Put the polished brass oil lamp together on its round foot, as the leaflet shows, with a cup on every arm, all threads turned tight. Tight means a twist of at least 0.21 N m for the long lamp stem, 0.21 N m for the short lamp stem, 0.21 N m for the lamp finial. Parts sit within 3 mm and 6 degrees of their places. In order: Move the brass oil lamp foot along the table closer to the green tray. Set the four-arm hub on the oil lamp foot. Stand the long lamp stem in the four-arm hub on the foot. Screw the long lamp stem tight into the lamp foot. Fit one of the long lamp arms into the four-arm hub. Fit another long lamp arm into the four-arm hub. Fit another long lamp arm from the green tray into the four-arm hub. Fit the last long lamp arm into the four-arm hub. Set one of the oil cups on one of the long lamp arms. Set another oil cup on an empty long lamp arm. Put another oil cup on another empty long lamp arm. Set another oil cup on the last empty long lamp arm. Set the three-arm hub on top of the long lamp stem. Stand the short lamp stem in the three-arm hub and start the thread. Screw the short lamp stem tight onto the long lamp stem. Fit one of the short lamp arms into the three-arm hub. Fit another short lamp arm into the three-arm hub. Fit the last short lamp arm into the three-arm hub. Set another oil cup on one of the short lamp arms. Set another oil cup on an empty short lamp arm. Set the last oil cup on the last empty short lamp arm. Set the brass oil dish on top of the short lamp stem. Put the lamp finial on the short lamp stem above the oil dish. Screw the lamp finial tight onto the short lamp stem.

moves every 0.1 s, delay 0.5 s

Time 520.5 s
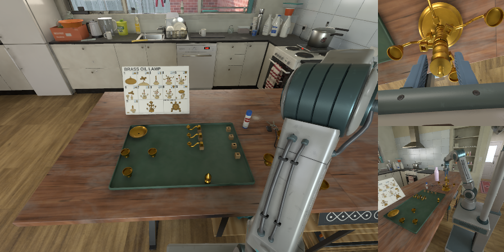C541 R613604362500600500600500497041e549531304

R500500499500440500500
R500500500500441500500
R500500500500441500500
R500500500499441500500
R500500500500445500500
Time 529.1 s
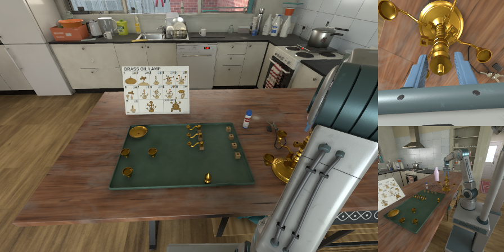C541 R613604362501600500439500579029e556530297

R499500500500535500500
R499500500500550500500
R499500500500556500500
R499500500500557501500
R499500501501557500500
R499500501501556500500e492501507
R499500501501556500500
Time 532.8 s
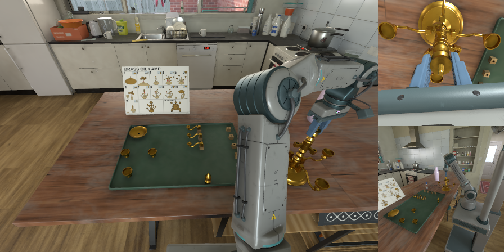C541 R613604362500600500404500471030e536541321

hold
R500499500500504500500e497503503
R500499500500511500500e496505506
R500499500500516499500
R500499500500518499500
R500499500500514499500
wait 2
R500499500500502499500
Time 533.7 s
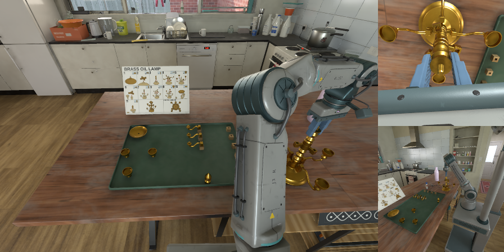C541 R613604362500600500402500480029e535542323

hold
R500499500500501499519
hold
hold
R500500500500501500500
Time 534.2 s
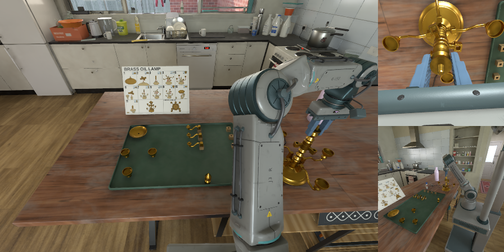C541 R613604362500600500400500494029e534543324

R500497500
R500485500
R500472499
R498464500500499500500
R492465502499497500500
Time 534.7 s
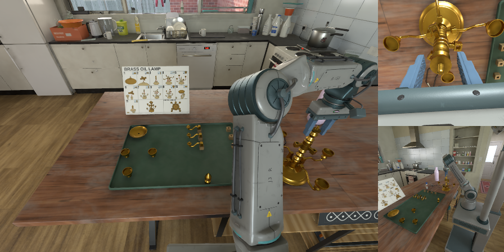C541 R613604362501600500400501494048e534543324

R476473507497490500500
R459483512494482499482
R445494517492476498500e468497492
R440503520492473497500e463499492
R438510521492472497500
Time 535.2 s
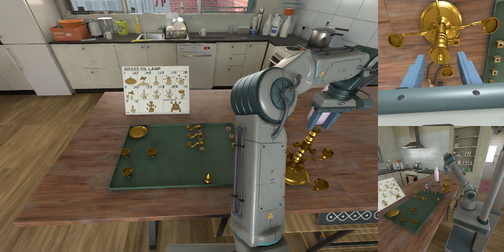C541 R613595362500600500400500495048e535541322

R439513520492472496500
R440516520492473495500
R441519521492473495500
R441522521493473494500
R442523521494473494500
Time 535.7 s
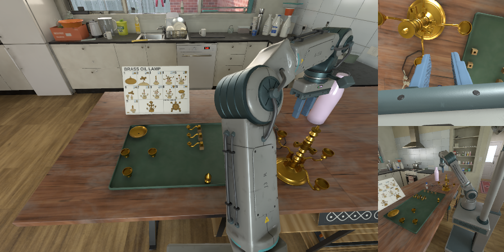C541 R593588369505599491406501465030e524539317

R443525520495474493500
R445528521496475493500
R446532521497475493500e466516497
R447534521497476493500
R449538520498477493500
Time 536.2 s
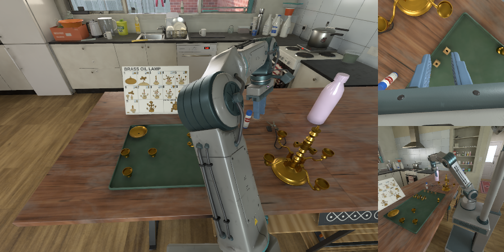C541 R563596379520597483434501425030e507541313

R453542519499478493500
R459548517500481494500
R466550514500484496500
R479546509500490497500
R490535505500495499500
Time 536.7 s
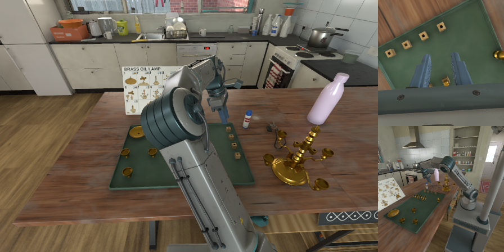C541 R535611389538592489472500404030e491548311

R497519502
hold
hold
hold
R500500500
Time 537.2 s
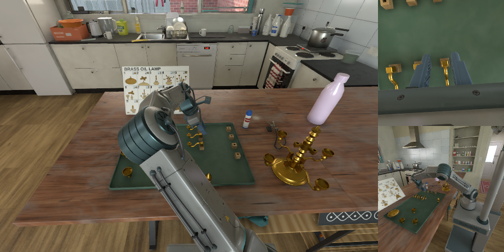C541 R516634396548588501502500400030e478559312

hold
hold
R501500500
hold
hold
hold
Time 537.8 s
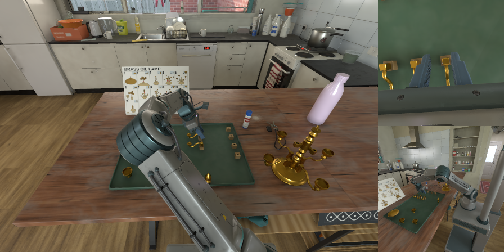C541 R515639397548588502503500400030e477561313

R499506498500499500500
R499513497
R498517496500499500500
R498517497
R498518497500499500500
R499519497
R499520498
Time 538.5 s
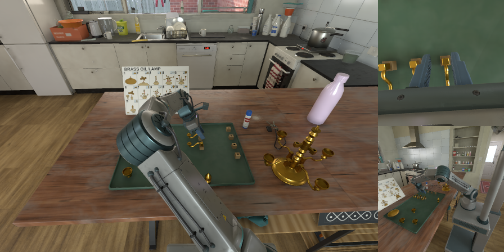C541 R515640397548588502504500400030e477561313

R500519499
R501513500
hold
R500501500
R500500500500500500470
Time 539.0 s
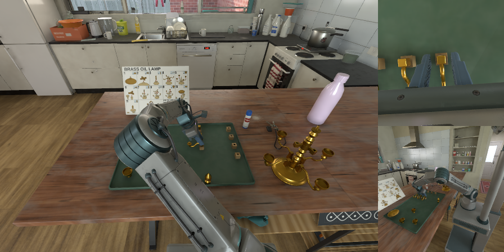C541 R515650395548588503505500400030e474565314

hold
hold
hold
hold
hold
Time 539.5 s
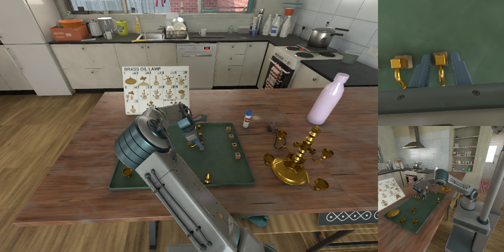C541 R515654395548588503505500400016e474566315

R500487499
R501472499
R509455496e508479487
R518448492500501501500
R530447488500502501500
R540451484500503501500
R548459481500503500500
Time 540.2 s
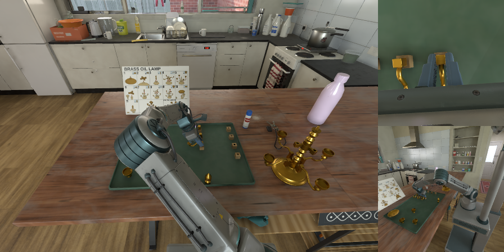C541 R515649395548588503505500400013e475564313

R552465480500504501500
R555470479500504501500
R557473478500504501500
R558477478500504500500
R558479478500504500500
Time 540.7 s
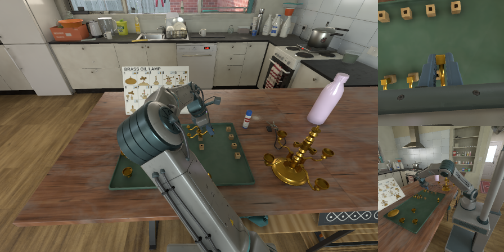C541 R528627390547588502502501400013e482552307

R560483478499503501500
R561485478499503501500
R562488478500503501500
R561491479500503501500
R561495480500503501500
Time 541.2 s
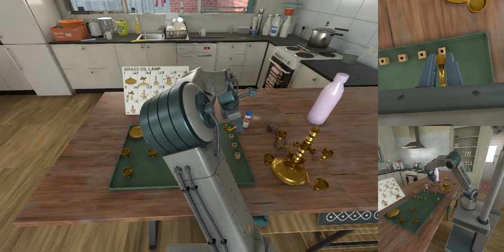C541 R559612378546589499495501400013e498538301

R560498482500503500500
R550502487
R536505491500501500500
R519504495
hold
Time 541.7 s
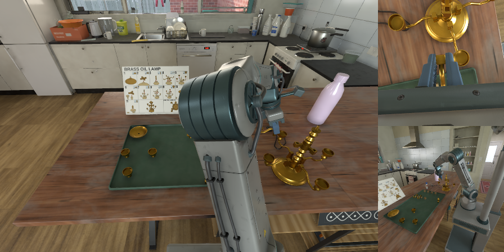C541 R589607368543590495490500400013e513533302

R500499500
hold
hold
R500501500
R500503501
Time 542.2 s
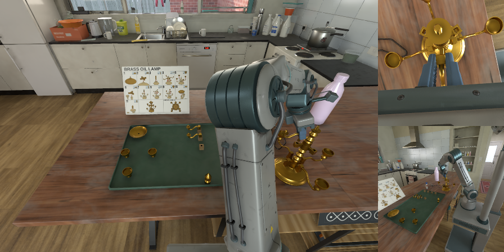C541 R605609363543590495488500401013e520533306

R500505501501501500500
R500505501
R500505500
R500505500
R500506500e496504505
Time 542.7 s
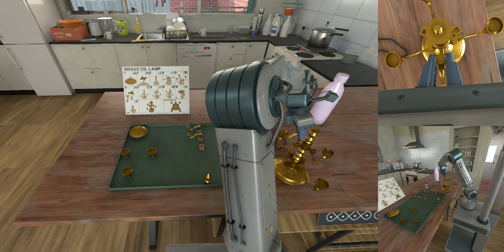C541 R605609364543590495488500401013e520533306

R499505500e496504505
R499507500e497503504
R500500500e501499499
Re502499499
hold
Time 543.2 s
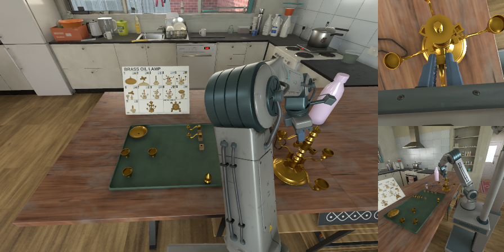C541 R605611364543590495487501401013e520534307

hold
hold
hold
R500497500
R500494499
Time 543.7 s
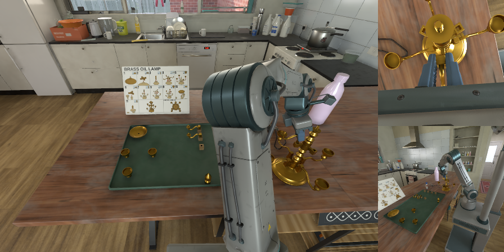C541 R605611364543590495487501401013e519534308

R500494500
hold
hold
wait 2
R500500499
R499503499499500499500
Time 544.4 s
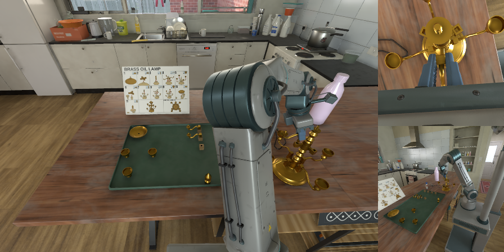C541 R605610364543590495487501401013e519534307

R499504499
R499505500
R500505500
R501506499
R500506500
R500505500
R500504500
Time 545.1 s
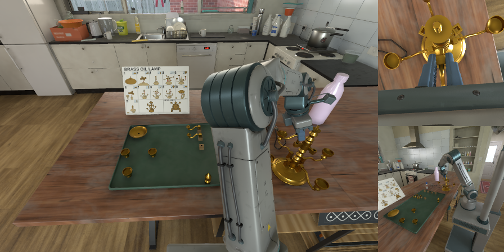C541 R605611364544590494487500401013e519534308

R500505500
R500505500
R500505500
R500504500
hold
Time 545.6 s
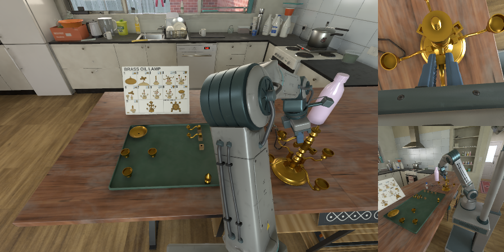C541 R605613363544590494487500401013e518535309

hold
R500500500
hold
hold
hold
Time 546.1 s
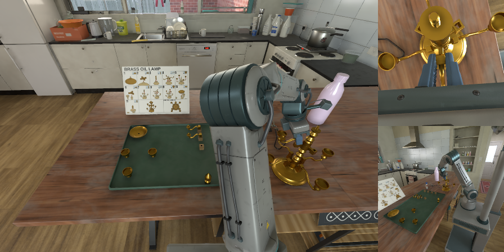C541 R605616363544590494487500401013e518535310

R500500500500500500517
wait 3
R500496500
R500484500
R494474504
R481470510500499500500
R464475519500498500500
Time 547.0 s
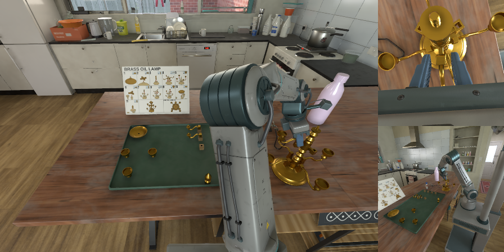C541 R605616363544590494487500401030e518535310

R449483527500497499500
R440491532500497499500
R436499534499496499500
R436504534499496500500
R437508534500497500500
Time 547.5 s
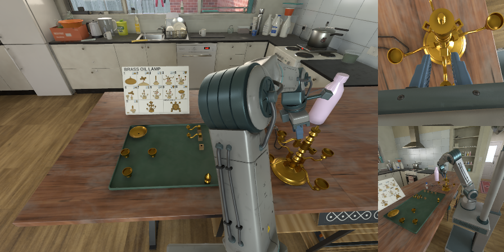C541 R600606366544590495488500401030e517534307

R437511534500497500500
R437514533500497499500
R438518533500496499500
R438522532
R440526532500497500500e475530518
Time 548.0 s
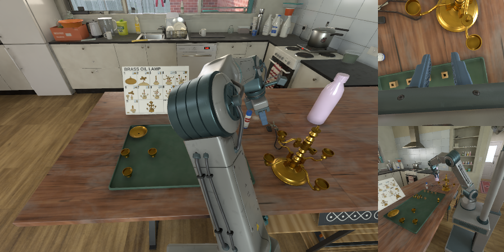C541 R567604383546589497494500400030e503539307

R443531531500496500500e476533519
R446537529500496500500
R452545525501497500500
R462549520501498500500
R476546513
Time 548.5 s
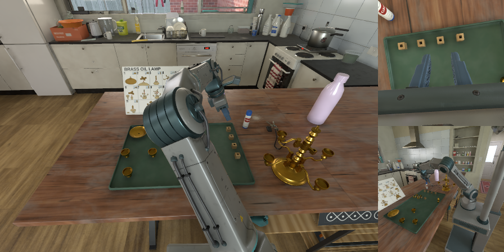C541 R536613400547588499499500400030e490551315

R489535506
R497518502
R500505500
hold
hold
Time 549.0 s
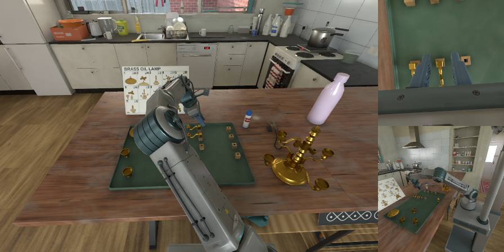C541 R515633410548588502504500400030e482565322

R501509500500499500500
R501518500
R501525500500499499500
R501525500500499499500
R501524500
R500520500
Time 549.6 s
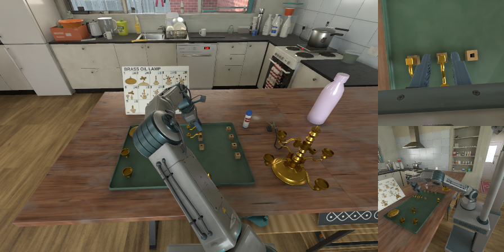C541 R513639411547588502504500400030e480569324

R500513500
hold
hold
hold
R500499500500500500470
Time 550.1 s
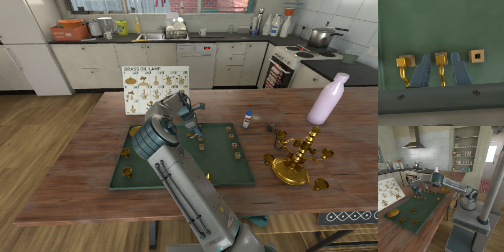C541 R514651411548588503506500400030e478575326

hold
hold
hold
R501500500
hold
hold
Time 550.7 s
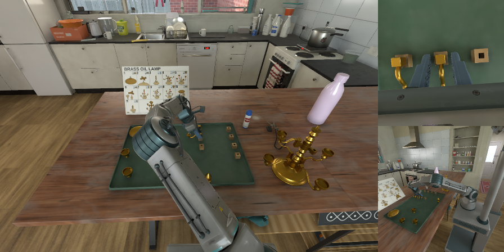C541 R514653411548588503506500400030e478575327

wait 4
R501485500
R503469499500499500500
R511450493500496500500
R521443486500491500500
R532442478500486501500e514450466
R540448473500483501500e520447461
R546455469500480500500
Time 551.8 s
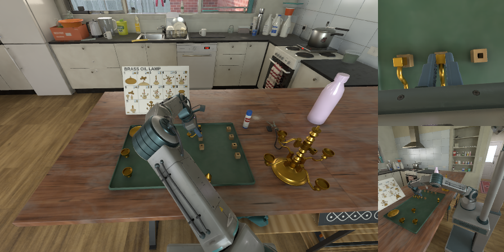C541 R514650411548588503506500400013e478575326

R549461468500479500500
R551465466499477500500
R552468465499477500500
R553471464499476500500
R552474465500476500500
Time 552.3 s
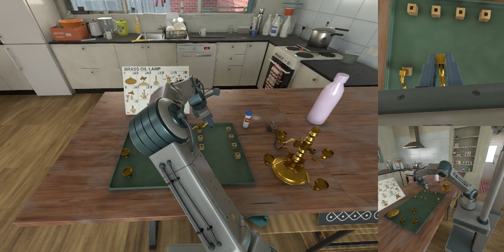C541 R530622401545588515530501405013e488548309

R547479469500478501500
R540484473499481501500
R537487476499483500500
R542486473499480500500e587503454
R551484467499476500500e589514446
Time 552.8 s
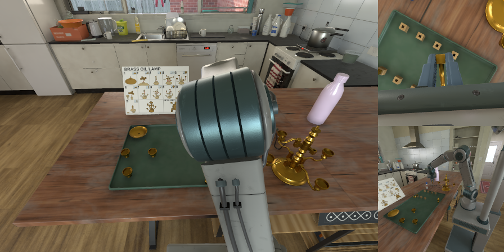C541 R554608385536588529563500422013e509529290

R557483463500473500500
R557486463499472500500
R558490465499471501500
R559494466499469500500e571552462
R558500469499467500500e567557472
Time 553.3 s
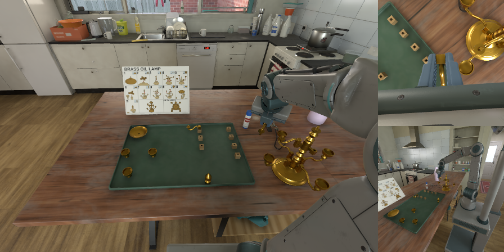C541 R578599370521589540588500453013e559524261

R556507474499467500500
R543517488499471500500
R528526502499477500500
R509528514499486499500
R497526520499493499500
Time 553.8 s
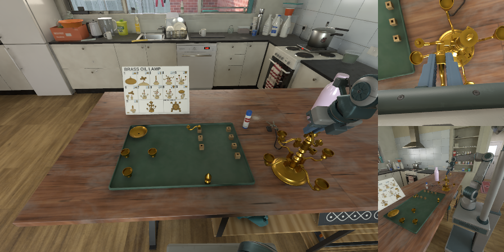C541 R607594352498589545600500504013e596547239

R493516515
R496507507500499500500
hold
hold
hold
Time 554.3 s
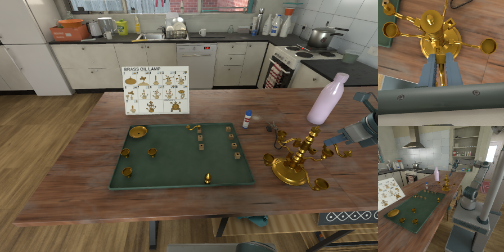C541 R619606353483590540593500538013e612563243

hold
hold
R499499500
hold
hold
hold
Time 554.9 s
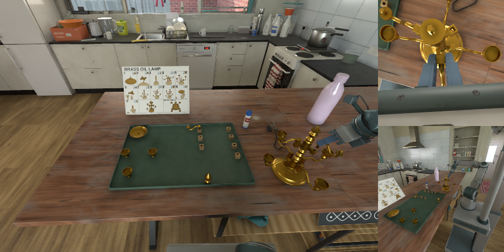C541 R618608355483590540592500539013e613563245

hold
R498501499
R497502498
R497504498
R497504499
R498505499
R499505500
R500506500
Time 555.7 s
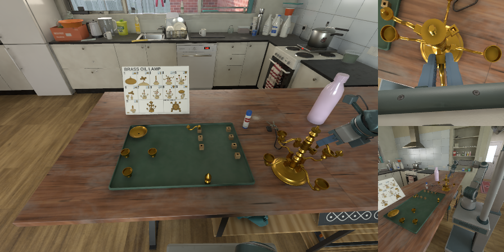C541 R617608355483590540592500538013e612563244

R500506500
R499506500
R499506500
R500506500
R500506500
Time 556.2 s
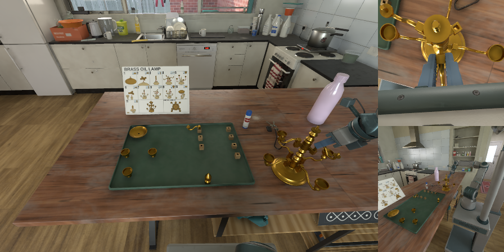C541 R616611354483590540592500538013e613563244

R500505500
R500505500e502504499
R500503500e502504499
Re501502499
hold
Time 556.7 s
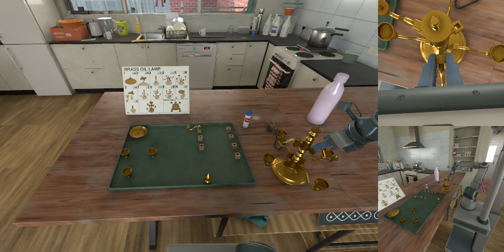C541 R616614354483590540592500538013e613564243

hold
R500500500500500500500
hold
hold
hold
R500500500500500500517
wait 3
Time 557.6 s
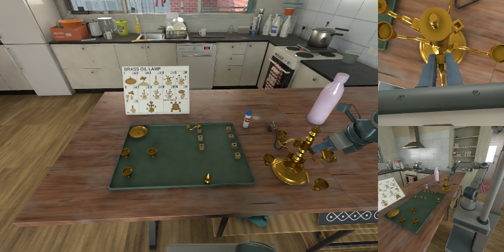C541 R616615354483590541592500538013e614565243

hold
R500491500
R500478500
R500460500
R499447500
R493445504499498499500
R484454511497495499500
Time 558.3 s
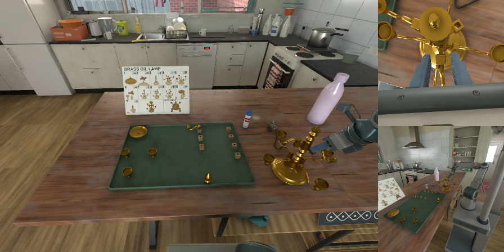C541 R616615354483590541592500538030e614565243

R469469521496490498500e495486533
R456482531495486497500e497489543
R447495536494483496500
R445504538493482496500
R445511538494481496500
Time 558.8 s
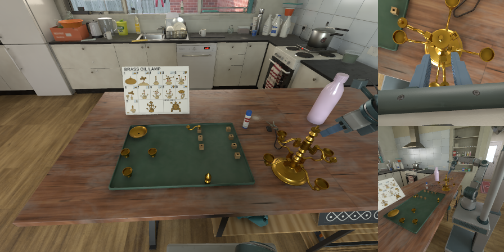C541 R615593355483590540592500540030e609558246

R446515538495482495500
R446518537495482495500
R447520537495482495500
R448523536496482495500
R449525536496483494500
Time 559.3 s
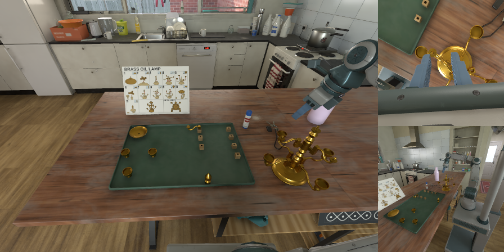C541 R592588371480595525578500562030e606552267

R450526536497483494500
R450527536497483494500
R452529535498483494500
R452531535498484493500
R452533534499484493500
